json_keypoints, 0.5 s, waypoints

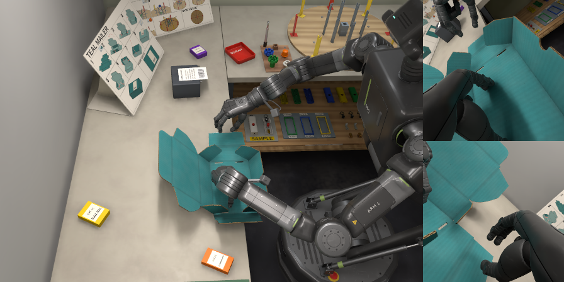R 529 -127 832, 31 5 -95, 93 18 31, 33, tips 15 23 125, 24 71 125, 6 71 126, -10 40 66, -21 39 60. L 540 99 776, 1 -2 -100, -5 100 -2, 96, tips 15 8 123, 23 -104 125, 6 -105 125, -10 -41 66, -21 -39 60. Base. Camera 664 887 1922, -5 -66 -75, -100 5 2
{"right": {"points": [492.2, -133.4, 945.7, 504.5, -132.0, 823.4, 554.0, -122.4, 840.0], "thumb": [15.0, 23.0, 124.6], "index": [23.7, 71.0, 125.5], "middle": [6.1, 71.2, 125.6], "ring": [-9.5, 40.0, 66.3], "little": [-21.3, 39.3, 59.7]}, "left": {"points": [538.7, 101.1, 895.5, 537.3, 156.7, 774.4, 543.3, 40.8, 776.8], "thumb": [15.1, 8.0, 122.9], "index": [23.5, -104.4, 124.8], "middle": [6.2, -104.7, 125.1], "ring": [-9.5, -40.7, 66.2], "little": [-21.0, -38.7, 59.8]}, "base": [0.0, 0.0, 0.000]}

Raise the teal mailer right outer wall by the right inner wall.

{"right": {"points": [417.0, -145.5, 923.0, 450.0, -144.8, 802.4, 509.9, -143.7, 839.4], "thumb": [14.7, 13.2, 124.7], "index": [23.7, 80.0, 125.5], "middle": [6.2, 79.9, 125.3], "little": [-21.5, 39.4, 59.3]}, "left": {"points": [539.6, 98.4, 883.0, 536.1, 158.1, 763.8, 542.7, 42.3, 762.1], "thumb": [14.6, 5.9, 123.4], "index": [23.3, -103.4, 124.9], "middle": [4.2, -104.8, 126.2], "ring": [-9.5, -40.8, 65.6], "little": [-20.7, -38.6, 59.8]}, "base": [0.6, 0.0, 0.000]}
